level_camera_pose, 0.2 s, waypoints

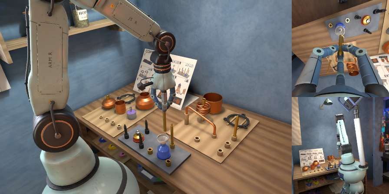R 35 435 688, 0 100 0, 0 0 100, 6, tips 0 -12 146, 10 6 146, -9 5 147. Base. Camera 1472, -4 49 87, 100 8 0
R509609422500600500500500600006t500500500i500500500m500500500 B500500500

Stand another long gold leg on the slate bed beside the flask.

R497613423499600500494500600000t500511494i487492492m514492491
